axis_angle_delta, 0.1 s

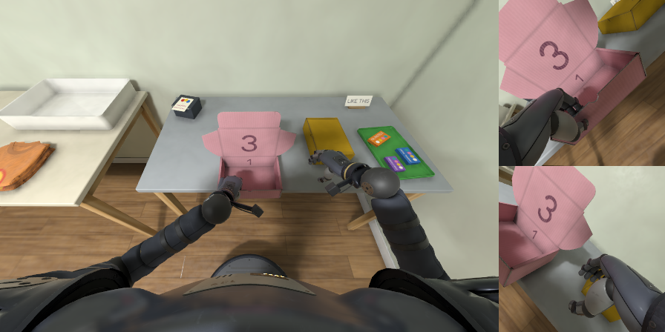R 454 -243 891, 26 8 -96, 92 30 27, 53, tips 15 12 125, 21 80 126, 4 80 126, -12 81 122, -27 83 110. L 398 48 812, 14 0 -99, -97 18 -14, 0, tips 16 -43 122, 21 -57 123, 4 -53 125, -13 -53 122, -27 -55 110. Base. Head 0 55. Camera 122 0 1392, 57 0 -82, 0 -100 0

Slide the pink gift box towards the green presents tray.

right position: 0.0 0.0 0.0; gripper: 5.3; thumb: 0.0 0.0 0.0; index: 0.0 0.0 0.0; middle: 0.0 0.0 0.0; ring: -0.1 0.0 0.0; little: 0.0 0.0 0.0
left position: 0.2 -0.1 0.0; thumb: 0.2 -1.9 -0.9; index: 0.0 1.0 -0.4; middle: 0.1 1.1 -0.5; ring: 0.0 0.1 0.0; little: 0.0 0.1 0.0
base: 0.0 0.0 0.0
